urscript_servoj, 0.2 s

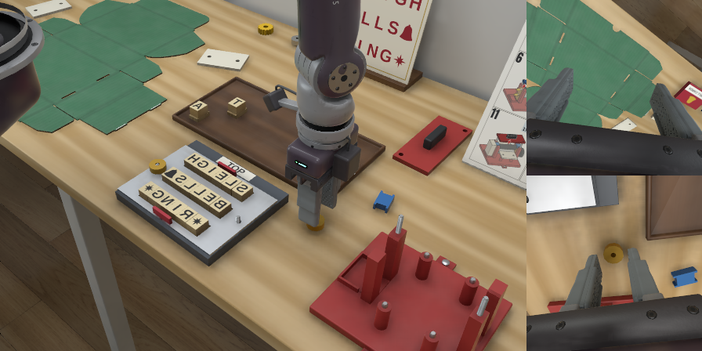R joints 50 56 31 88 1 6 58, 286 -457 838, 0 1 -100, 94 -33 -1, 34. L joints 1 19 39 84 0 38 -1, 459 198 1052, 0 0 -100, 0 100 0, 94. Torso joints 841. Base. Camera -277 -563 1396, 71 23 -66, 30 -95 -1
servoj([0.8733, 0.9718, 0.5362, 1.5427, 0.0223, 0.0963, 1.0163]) # right
rq_move(164) # right
servoj([0.0246, 0.3304, 0.6816, 1.4716, -0.0013, 0.6585, -0.0236]) # left
rq_move(0) # left
set_torso([0.841])
set_base([0.000, 0.000, 0.0000])

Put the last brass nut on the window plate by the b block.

servoj([0.8779, 1.0119, 0.5356, 1.5114, 0.0223, 0.0895, 1.0379]) # right
set_base([0.000, 0.000, -0.0005])
